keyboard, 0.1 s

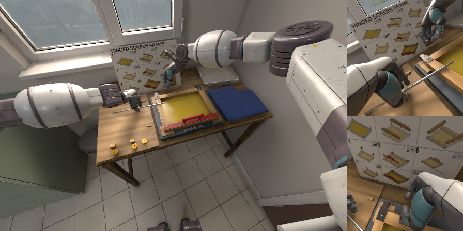R -53 566 644, -31 78 -54, -26 47 84, 8, tips 24 38 133, 26 78 136, 9 54 92. L -217 596 502, 17 99 2, 12 0 -99, 19, tips 21 -38 153, 34 -78 154, 9 -78 154. Base. Head -8 54. Camera 642, 0 80 59, 100 0 0

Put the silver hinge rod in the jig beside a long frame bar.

R> x1 L> f1
